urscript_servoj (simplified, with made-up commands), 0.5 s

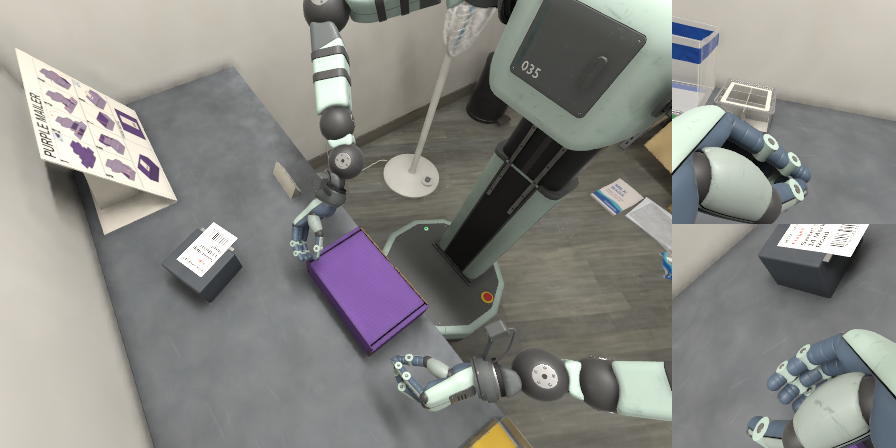R joints 74 39 67 103 7 41 26, 549 -62 915, 43 81 -39, 59 -58 -56, 22, tips 13 22 104, 18 57 105, 3 57 105, -10 58 102. L joints 83 57 38 102 -38 14 -27, 524 194 935, 30 -84 -46, -94 -34 0, 0, tips 11 -35 102, 18 -41 105, 3 -41 105, -11 -42 102. Torso joints 831. Base. Camera 651 198 1510, -27 -43 -86, -85 53 0
right: servoj([1.2912, 0.6839, 1.1751, 1.7964, 0.1240, 0.7181, 0.4471])
right: rq_move(185)
right: set_thumb([0.013, 0.022, 0.104])
right: set_index([0.018, 0.057, 0.105])
right: set_middle([0.003, 0.057, 0.105])
right: set_ring([-0.010, 0.058, 0.102])
left: servoj([1.4445, 0.9902, 0.6666, 1.7724, -0.6545, 0.2371, -0.4709])
left: rq_move(255)
left: set_thumb([0.011, -0.035, 0.102])
left: set_index([0.018, -0.041, 0.105])
left: set_middle([0.003, -0.041, 0.105])
left: set_ring([-0.011, -0.042, 0.102])
set_torso([0.831])
set_base([0.000, 0.000, 0.0000])

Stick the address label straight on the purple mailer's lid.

right: servoj([1.1709, 0.8228, 1.2958, 1.5025, 0.0990, 0.2312, 0.8970])
right: rq_move(181)
right: set_thumb([0.013, 0.021, 0.105])
right: set_index([0.018, 0.058, 0.105])
right: set_middle([0.004, 0.058, 0.105])
left: set_thumb([0.011, -0.037, 0.102])
left: set_index([0.017, -0.039, 0.104])
